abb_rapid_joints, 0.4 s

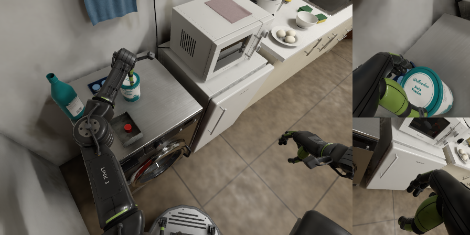R joints 98 71 -77 133 -102 79 -130, 398 -224 224, -1 -1 -100, 97 25 -1, 50, tips 15 14 124, 24 79 125, 6 79 126, -10 40 66, -21 40 59. L joints 92 39 -90 45 65 -63 44, 691 443 152, 1 1 -100, -84 -54 -2, 83, tips 15 1 124, 21 -97 124, 4 -97 125, -13 -99 121, -28 -97 106. Torso joints 420. Camera 111 189 812, 51 0 -86, 13 -99 8
T_ROB_R: MoveAbsJ [98.0,70.7,-76.9,133.4,-101.8,79.3,-130.0], vmax, fine, tool0;
T_ROB_R: g_MoveTo 49.9;
T_ROB_R: Set_thumb [15.4,14.4,124.2];
T_ROB_R: Set_index [23.9,79.2,125.3];
T_ROB_R: Set_middle [5.8,79.4,125.6];
T_ROB_R: Set_ring [-9.9,40.0,65.8];
T_ROB_R: Set_little [-21.0,39.6,59.0];
T_ROB_L: MoveAbsJ [91.9,39.4,-90.0,44.9,64.6,-63.0,44.3], vmax, fine, tool0;
T_ROB_L: g_MoveTo 83.3;
T_ROB_L: Set_thumb [15.1,1.2,124.3];
T_ROB_L: Set_index [21.1,-97.2,124.4];
T_ROB_L: Set_middle [4.1,-96.9,124.8];
T_ROB_L: Set_ring [-12.7,-99.1,121.0];
T_ROB_L: Set_little [-27.7,-97.3,106.0];
Set_torso [419.7];

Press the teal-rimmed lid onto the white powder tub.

T_ROB_R: MoveAbsJ [97.9,70.7,-76.9,133.4,-101.9,79.3,-130.0], vmax, fine, tool0;
T_ROB_R: g_MoveTo 50.2;
T_ROB_R: Set_thumb [15.2,13.6,124.8];
T_ROB_R: Set_ring [-9.9,39.9,65.7];
T_ROB_R: Set_little [-20.7,39.6,59.0];
T_ROB_L: MoveAbsJ [91.8,39.2,-90.0,44.6,64.6,-62.9,44.3], vmax, fine, tool0;
T_ROB_L: g_MoveTo 96.0;
T_ROB_L: Set_thumb [15.3,22.0,117.9];
T_ROB_L: Set_index [21.0,-114.9,118.5];
T_ROB_L: Set_middle [4.1,-115.6,120.0];
T_ROB_L: Set_ring [-12.7,-116.0,116.3];
T_ROB_L: Set_little [-28.0,-112.6,95.9];
